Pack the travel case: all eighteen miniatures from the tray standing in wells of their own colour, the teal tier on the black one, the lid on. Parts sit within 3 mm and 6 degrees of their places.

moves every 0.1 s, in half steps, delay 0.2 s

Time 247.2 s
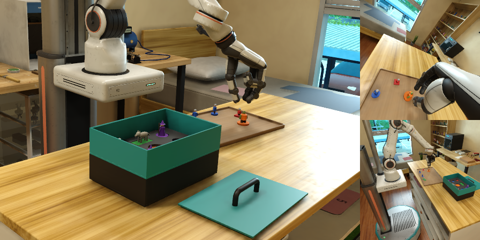C519 R556591597503600501594497533016t521548677i534586678m509585678r486557594l470556585e462460628

hold
R498498498
hold
hold
hold
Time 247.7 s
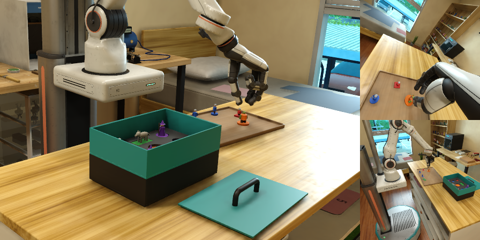C519 R558593599504600501594496533016t521548677i534586678m509585678r486557594l470556585e464461627

R498498498
R497498496
hold
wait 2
R500514500t500495500i499505500m500506500
R500532498t500491500i499509500m500509500
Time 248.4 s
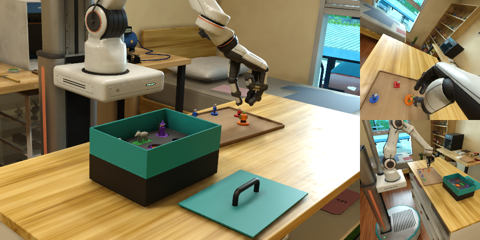C519 R558593599504600501594495533016t521548677i534586678m509585678r486557594l470556585e464461627

R500544498i500508500
R500546500500500500500
R498538500
R498524500
R496512501
